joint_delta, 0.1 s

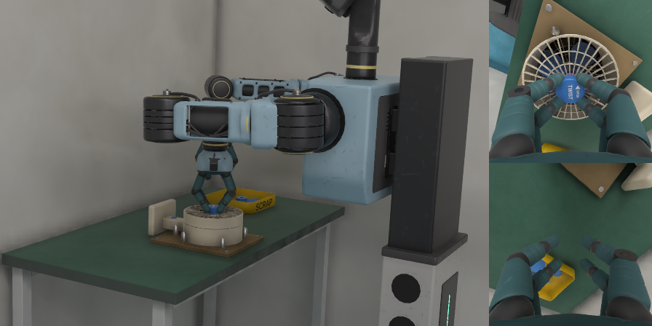R joints 89 45 -88 88 89 -91 5, 529 -225 126, 0 0 -100, 79 61 0, 26, tips 19 -21 131, 19 21 131, -19 21 131, -19 -21 131. L joints 87 9 -93 91 87 -87 -68, 419 -46 89, -1 0 -100, 86 50 -1, 14, tips 19 15 130, 19 -16 130, -19 -16 130, -19 16 130. Torso joints 655. Base. Camera -572 1534 532, 49 -85 -18, -86 -51 4

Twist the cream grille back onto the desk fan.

R501500501500501499500501t500500500i500501500m500500500r500500500 L506502494501508507234486t499483492i501529485m501528484r501472485 T499 B500500500
